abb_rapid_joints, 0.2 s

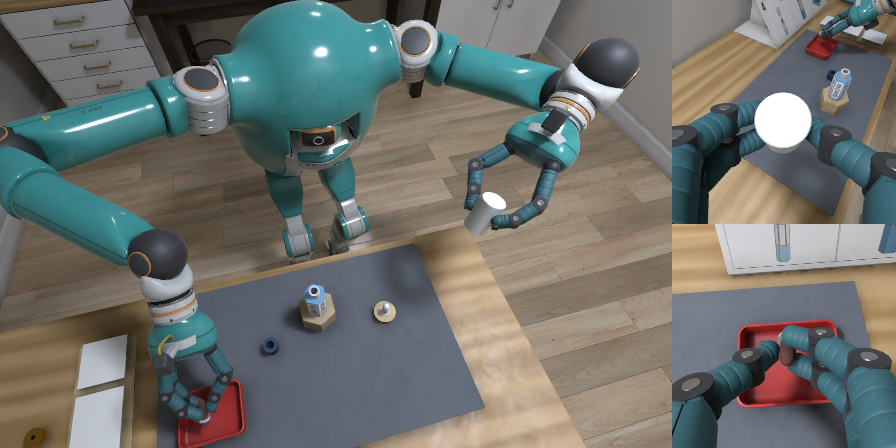R joints 111 98 -79 117 -119 60 -24, 613 -357 917, 69 -10 -72, -14 -99 0, 2, tips 0 -11 145, 12 7 146, -12 9 147. L joints 91 69 -18 106 -76 70 -97, 551 102 1096, 35 -79 -51, -92 -40 0, 25, tips 0 22 145, 12 -20 146, -12 -20 146. Torso joints 347. Base. Camera 744 -187 1496, -52 18 -84, 35 94 -1
T_ROB_R: MoveAbsJ [111.2,97.6,-79.3,117.5,-119.0,59.7,-23.6], vmax, fine, tool0;
T_ROB_R: g_MoveTo 2.1;
T_ROB_R: Set_thumb [0.0,-11.2,145.4];
T_ROB_R: Set_index [11.5,6.6,146.1];
T_ROB_R: Set_middle [-11.5,9.3,146.7];
T_ROB_L: MoveAbsJ [90.8,69.0,-18.0,106.3,-76.1,70.2,-97.2], vmax, fine, tool0;
T_ROB_L: g_MoveTo 24.9;
T_ROB_L: Set_thumb [0.0,21.7,144.8];
T_ROB_L: Set_index [11.5,-20.3,146.2];
T_ROB_L: Set_middle [-11.5,-20.3,146.1];
Set_torso [346.7];
Set_base [0.0,0.0,0.0];

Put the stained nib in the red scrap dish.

T_ROB_R: MoveAbsJ [110.7,97.4,-79.5,117.5,-119.6,59.4,-23.1], vmax, fine, tool0;
T_ROB_R: g_MoveTo 0.0;
T_ROB_R: Set_thumb [0.0,-10.2,145.0];
T_ROB_R: Set_index [11.5,5.3,145.5];
T_ROB_R: Set_middle [-11.5,7.8,146.0];
T_ROB_L: g_MoveTo 10.0;
T_ROB_L: Set_thumb [0.0,-0.8,135.5];
T_ROB_L: Set_index [11.5,1.1,137.6];
T_ROB_L: Set_middle [-11.5,-0.8,138.4];
